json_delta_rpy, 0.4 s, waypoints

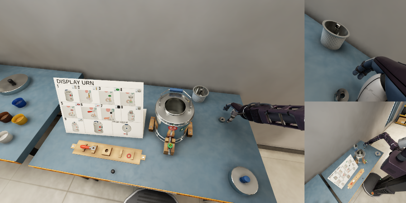R 573 -327 72, 2 16 -99, 100 -4 1, 65, tips 13 1 105, 20 78 106, 5 79 105, -8 34 55, -18 33 50. Base. Camera 127 9 672, 62 10 -78, 15 -99 0

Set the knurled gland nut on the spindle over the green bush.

{"arm": {"position": {"x": 9.0, "y": -0.4, "z": -28.0}, "rotation": {"roll": -9.3, "pitch": 0.9, "yaw": 1.9}, "grip": 0.81, "thumb": {"thumb_x": 0.0, "thumb_y": 1.4, "thumb_z": 0.0}, "index": {"index_x": 0.0, "index_y": -1.5, "index_z": 0.0}, "middle": {"middle_x": 0.0, "middle_y": -1.9, "middle_z": 0.0}, "ring": {"ring_x": 0.0, "ring_y": 0.1, "ring_z": -0.7}, "little": {"little_x": 0.1, "little_y": 0.0, "little_z": -0.1}}, "base": {"forward": -0.1, "left": 0.0, "turn_left": 0.0}}
